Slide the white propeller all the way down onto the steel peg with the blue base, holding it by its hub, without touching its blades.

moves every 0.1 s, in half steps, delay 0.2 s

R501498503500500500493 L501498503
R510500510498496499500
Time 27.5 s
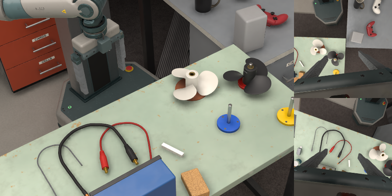C546 R456734500500600500575500567128e376678527 L572716592500600500575500567128e576663676

R528502523498488496493
R550508538497480494500
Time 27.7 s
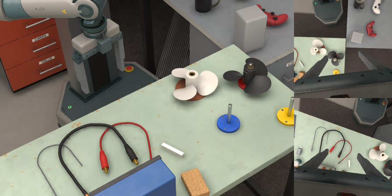C546 R456734500500600500574500567121e376678527 L572716592500600500575500567128e576663676

R569512552497478494492
R586518564497476494500e555496493
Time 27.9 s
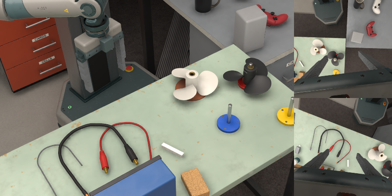C546 R460734503501600499571499571114e378678527 L572716592500600500575500567128e576663676

R598518573497476494493e569492494
R606520580495476493500e576492496
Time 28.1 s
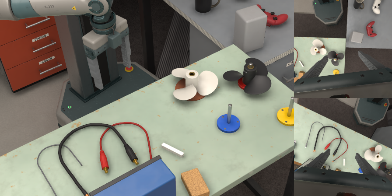C546 R467736507503600498566499575106e382678526 L572716592500600500575500567128e576663676

R610520582496478491493e585496496
R611522583496478491500e589498498 L498498503
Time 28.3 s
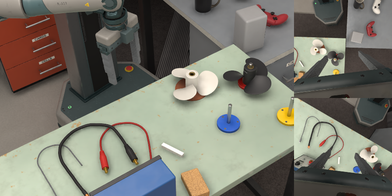C546 R476738514505600498560499580099e388677526 L572716592500600500575500567128e576663676

R610522582498478492492e592500500
R609522584498476492500e595500504
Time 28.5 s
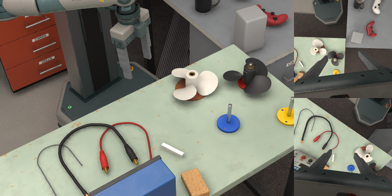C546 R486740521508600497554499584092e395677526 L572716592500600500575500567128e576663676

R607524583498476492493
R608528581496476491500
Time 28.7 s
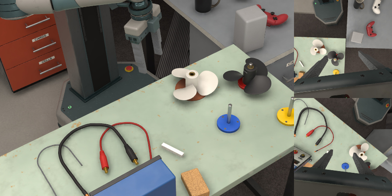C546 R495742528510599496549498587084e403676526 L572716592500600500575500567128e576663676

R606536580496478491493
R598550573495478493500e597524512
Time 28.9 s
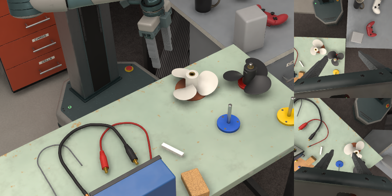C546 R505745535512599496542498591077e411677527 L572716592500600500575500567128e576663676

R588564567497478494500e588532512
R569576552498476492500e568540507
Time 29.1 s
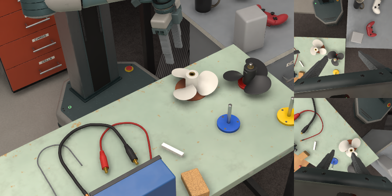C546 R514749542514599496536499593070e420678528 L572716592500600500575500567128e576663676

R548580537496476491500
R527570521496478491500
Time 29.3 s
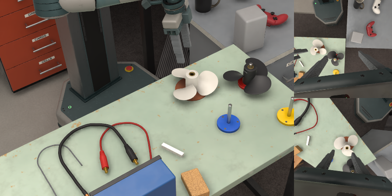C546 R521755547516599496529499596070e427681529 L572716592500600500575500567128e576663676

R512556511496478491500
R504534505498482492500
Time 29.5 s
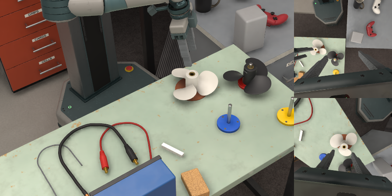C546 R524762549519598496522500597070e429685529 L572716592500600500575500567128e576663676

R499516502
R499504502
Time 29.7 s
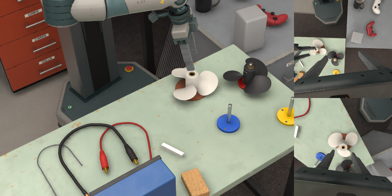C546 R525766549521598496516500599070e429688528 L572716592500600500575500567128e576663676

hold
hold
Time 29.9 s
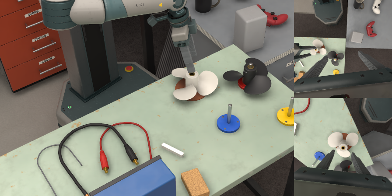C546 R525767549523597497514500599070e428689528 L572716592500600500575500567128e576663676

hold
hold
hold
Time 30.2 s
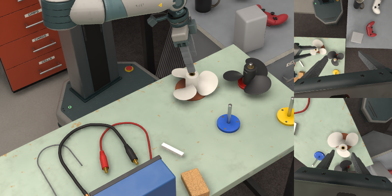C546 R525767550523597497514500599070e428689528 L572716592500600500575500567128e576663676

R497496501
hold
R496496502
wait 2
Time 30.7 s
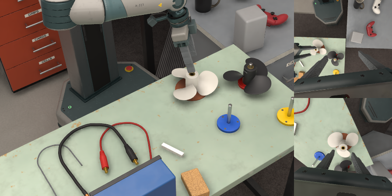C546 R525767549523597497515500599070e428688528 L572716592500600500575500567128e576663676

hold
R498514499
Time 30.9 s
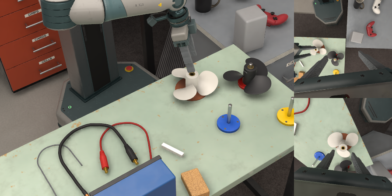C546 R525766550523597497515500599070e428688528 L572716592500600500575500567128e576663676

R498530499
R498550499
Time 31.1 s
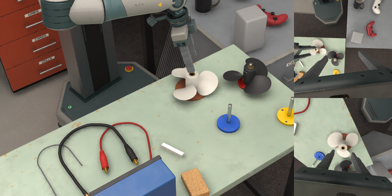C546 R525767550523597497514500599070e428689528 L572716592500600500575500567128e576663676

R500558500
R499558502e514532499
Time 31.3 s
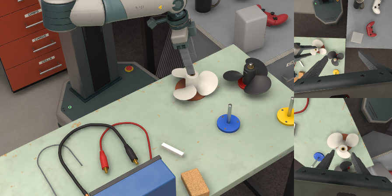C546 R525771549522597497515500599070e429691527 L572716592500600500575500567128e576663676

R497550501
R497536501
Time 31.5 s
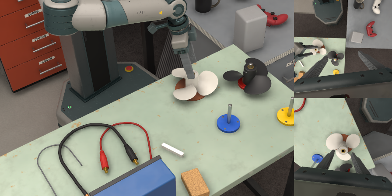C546 R525776549522597497515500599070e429694527 L572716592500600500575500567128e576663676

R499526502
hold
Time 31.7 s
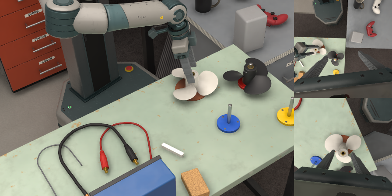C546 R525780549522597497515500599070e430696527 L572716592500600500575500567128e576663676

R499506502
hold
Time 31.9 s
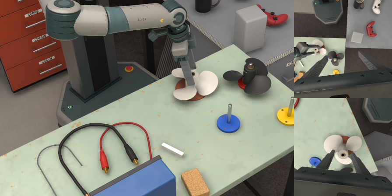C546 R525782549523597497515500599070e430697527 L572716592500600500575500567128e576663676

R496498502500500500460
R497498501500500500460
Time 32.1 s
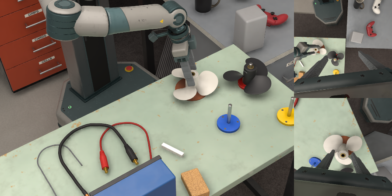C546 R525782549523597497515500599070e430697527 L572716592500600500575500567128e576663676

R497498501500500500460
R499498502500500500460
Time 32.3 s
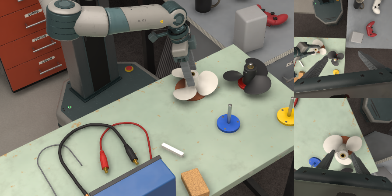C546 R524782549523597497515500599044e430697527 L572716592500600500575500567128e576663676

R499498502500500500490
R499498502500500500490
R499498502500500500490
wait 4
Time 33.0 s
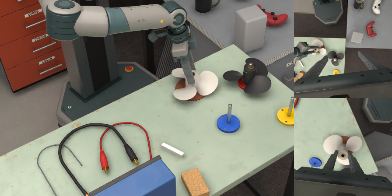C546 R525782549522597497515500599044e430697527 L572716592500600500575500567128e576663676

hold
hold
hold
R501498503
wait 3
R499488502
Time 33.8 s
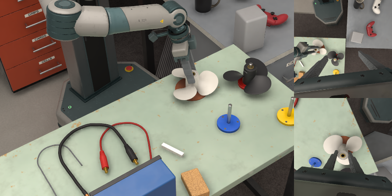C546 R525782549522597497515500599044e430697527 L572716592500600500575500567128e576663676

R499476502
R499456502
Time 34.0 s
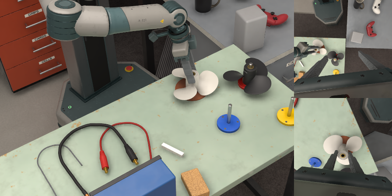C546 R525782549522597497515500599044e430697527 L572716592500600500575500567128e576663676

R497436501
R497414501e496456507
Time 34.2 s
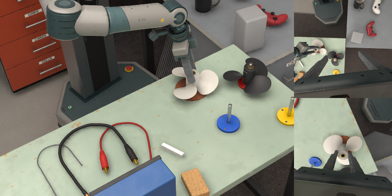C546 R525780549522597497515500599044e430696527 L572716592500600500575500567128e576663676

R499400497e497448510
R510392483e500448512
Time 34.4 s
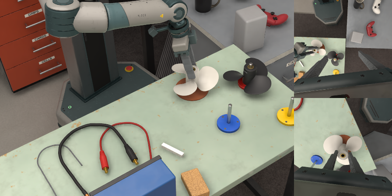C546 R525773549522597497514500599044e429692527 L572716592500600500575500567128e576663676

R520396465e509458512
R537416440e522476513
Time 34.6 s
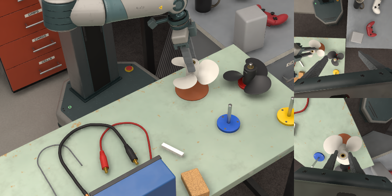C546 R525764549522597497514500599044e428687528 L572716592500600500575500567128e576663676

R547442419e536494514
R557470406e549512515
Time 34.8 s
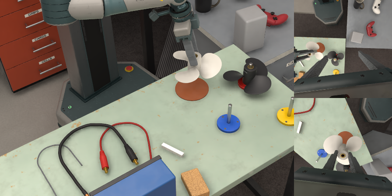C546 R528756544522598497514500599044e429684529 L572716592500600500575500567128e576663676

R559486398498500499500e557520517
R561494399e564526521
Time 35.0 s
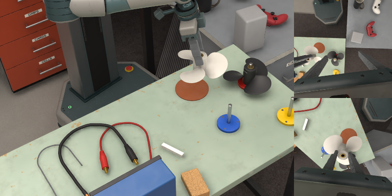C546 R533753536522598498514499599044e433684530 L572716592500600500575500567128e576663676

R559496398e573528526
R556498403e579530532
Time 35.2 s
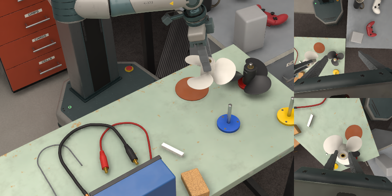C546 R538753527521598498514499599044e438686532 L572716592500600500575500567128e576663676

R551500412e585532538
R546504425e583532541
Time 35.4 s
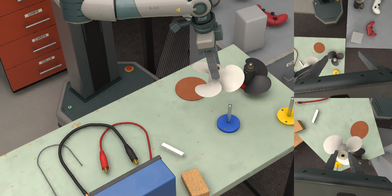C546 R544753518522598498514499599044e444688534 L572716592500600500575500567128e576663676

R534510441e576530540
R523514460
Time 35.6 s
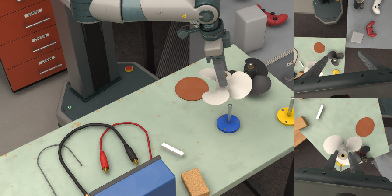C546 R548753511522598498514499599044e451691538 L572716592500600500575500567128e576663676

R510516478
R503510490
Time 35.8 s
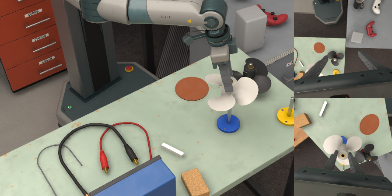C546 R551754507522598498514499599044e456693541 L572716592500600500575500567128e576663676

hold
hold
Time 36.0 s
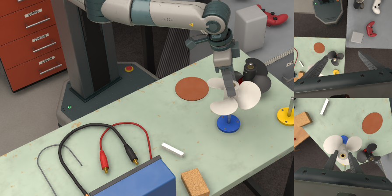C546 R552756506522597497514500599044e457694541 L572716592500600500575500567128e576663676

hold
hold
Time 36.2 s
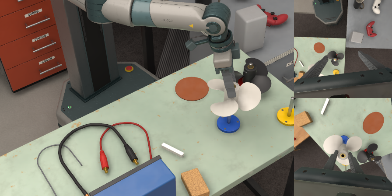C546 R552756506522597497514500599044e457694541 L572716592500600500575500567128e576663676

hold
R494496503
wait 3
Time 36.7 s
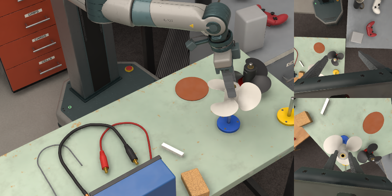C546 R552756506522597497514500599044e457694541 L572716592500600500575500567128e576663676

hold
R496500502
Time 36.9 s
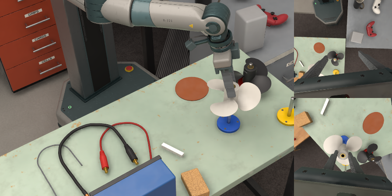C546 R551756506522597497514500599044e457694541 L572716592500600500575500567128e576663676

R496506502
R496510502
R496510502
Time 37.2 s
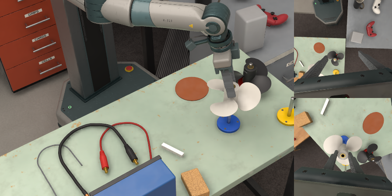C546 R552757506522597497514500599044e457695541 L572716592500600500575500567128e576663676

R496508502
R496508502
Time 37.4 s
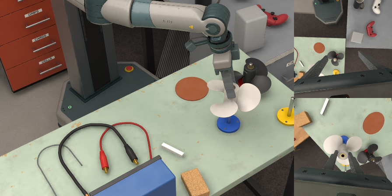C546 R552758506522597497514500599044e457695541 L572716592500600500575500567128e576663676

R496508502
R496508502
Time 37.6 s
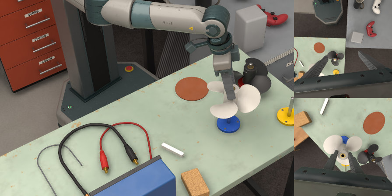C546 R552759506522597497514500599044e457696540 L572716592500600500575500567128e576663676

hold
hold
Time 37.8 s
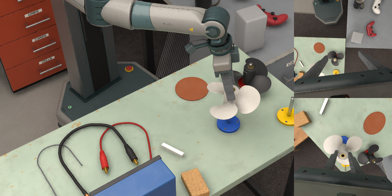C546 R551760506522597497514500599044e457697540 L572716592500600500575500567128e576663676

hold
hold
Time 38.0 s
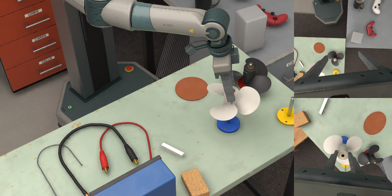C546 R552761506522597497514500599044e457697540 L572716592500600500575500567128e576663676

R496506502
R496518502
R496532502
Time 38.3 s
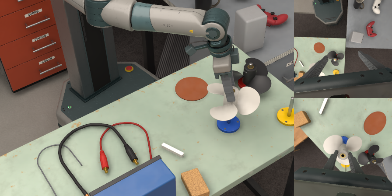C546 R551761506522597497514500599044e457697540 L572716592500600500575500567128e576663676

R496540502
R495548501
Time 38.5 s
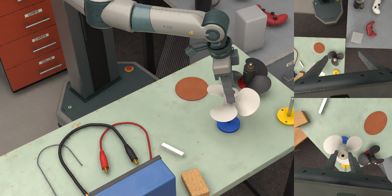C546 R552764506522597497514500599044e456699540 L572716592500600500575500567128e576663676

R495550501
R496550502e510532503
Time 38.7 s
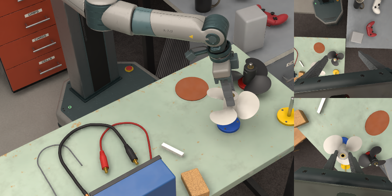C546 R551768506522597497514500599044e456701539 L572716592500600500575500567128e576663676

R496548502e513528505
R496540502
